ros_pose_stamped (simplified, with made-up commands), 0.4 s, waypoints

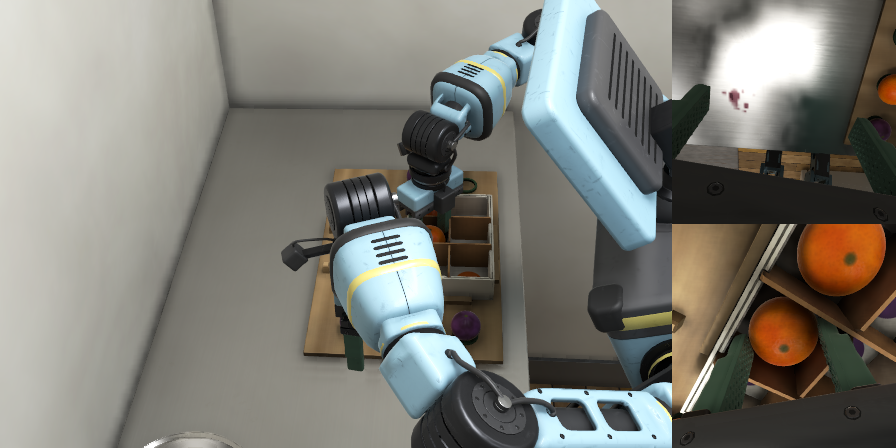R 451 -226 970, 0 0 -100, -60 -80 0, 52. L 467 174 1158, 0 0 -100, 0 -100 0, 110. Base. Camera 249 972 2074, 22 -71 -66, -97 -24 -6
right_pose: {position: {x: 0.4514, y: -0.2258, z: 0.9702}, orientation: {x: 0.949, y: -0.316, z: -0.001, w: 0.000}}
right_gripper: {position: 0.0520}
left_pose: {position: {x: 0.4672, y: 0.1743, z: 1.1582}, orientation: {x: 1.000, y: 0.000, z: 0.000, w: 0.000}}
left_gripper: {position: 0.1100}
base: {forward: 0.0000, left: 0.0000, turn_left: 0.000}

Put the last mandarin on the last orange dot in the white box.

right_pose: {position: {x: 0.4513, y: -0.2235, z: 0.9999}, orientation: {x: 0.949, y: -0.316, z: -0.001, w: 0.000}}
right_gripper: {position: 0.0518}
left_pose: {position: {x: 0.4673, y: 0.1743, z: 1.1582}, orientation: {x: 1.000, y: 0.000, z: 0.000, w: 0.000}}
